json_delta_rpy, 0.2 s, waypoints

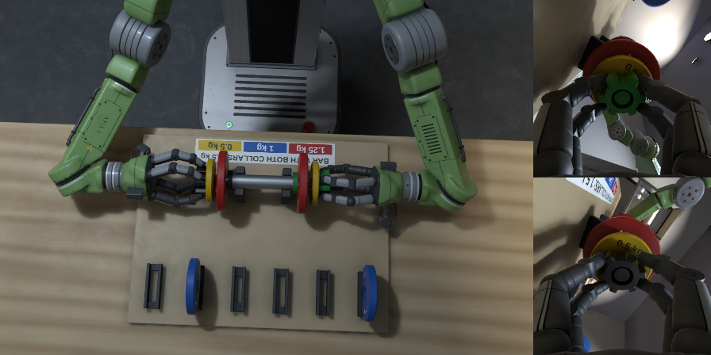R 486 -130 88, 0 100 -1, -50 1 86, 36, tips 18 -26 147, 18 26 146, -18 27 147, -18 -25 147. L 482 128 88, 1 -100 0, 51 1 86, 34, tips 19 25 147, 18 -26 147, -18 -25 147, -18 26 147. Base. Camera 768 19 1327, -23 -1 -97, -4 100 0

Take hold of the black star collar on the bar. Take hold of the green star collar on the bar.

{"right": {"position": {"x": -0.3, "y": 0.1, "z": 0.0}, "rotation": {"roll": 0.1, "pitch": 0.3, "yaw": 0.0}, "grip": 0.00, "thumb": {"thumb_x": 0.0, "thumb_y": 21.0, "thumb_z": -9.0}, "index": {"index_x": 0.0, "index_y": -30.0, "index_z": -13.0}, "middle": {"middle_x": 0.0, "middle_y": -32.0, "middle_z": -14.0}, "ring": {"ring_x": 0.0, "ring_y": 30.0, "ring_z": -14.0}}, "left": {"position": {"x": -0.3, "y": 0.5, "z": -0.3}, "rotation": {"roll": -0.1, "pitch": -0.2, "yaw": 0.0}, "grip": 0.12, "thumb": {"thumb_x": 0.0, "thumb_y": -15.0, "thumb_z": -7.0}, "index": {"index_x": 0.0, "index_y": 23.0, "index_z": -10.0}, "middle": {"middle_x": 0.0, "middle_y": 22.0, "middle_z": -9.0}, "ring": {"ring_x": 0.0, "ring_y": -24.0, "ring_z": -10.0}}}
